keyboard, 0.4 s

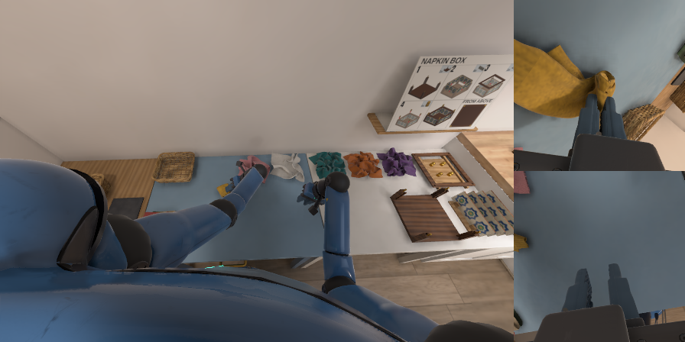R 200 739 341, -29 94 16, 90 32 -28, 22. L -148 862 461, -71 70 -2, -66 -67 -34, 7. Base. Camera 1690, 0 83 56, 100 0 0

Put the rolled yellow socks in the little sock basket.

L> d4 f3 k1 e2 j2
